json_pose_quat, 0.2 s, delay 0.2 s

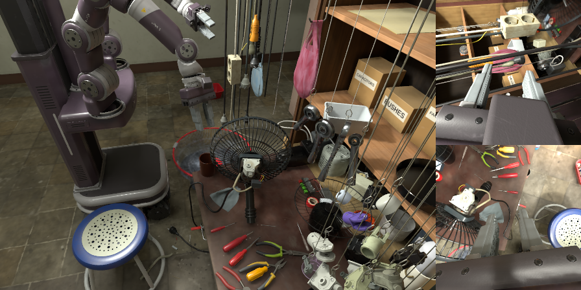R 385 -418 418, 14 -38 -91, -89 -46 5, 32. L 491 38 561, 48 -82 -32, 6 39 -92, 50. Camera 280 -1108 915, 16 75 -64, 98 -20 0
{"right": {"position": [0.385, -0.418, 0.418], "rotation": [0.129, 0.838, -0.505, 0.162], "gripper": 0.032}, "left": {"position": [0.491, 0.038, 0.561], "rotation": [0.222, -0.111, 0.805, -0.540], "gripper": 0.050}}

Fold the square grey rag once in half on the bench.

{"right": {"position": [0.385, -0.418, 0.381], "rotation": [0.129, 0.838, -0.504, 0.163]}, "left": {"position": [0.490, 0.038, 0.524], "rotation": [0.222, -0.111, 0.805, -0.539]}}
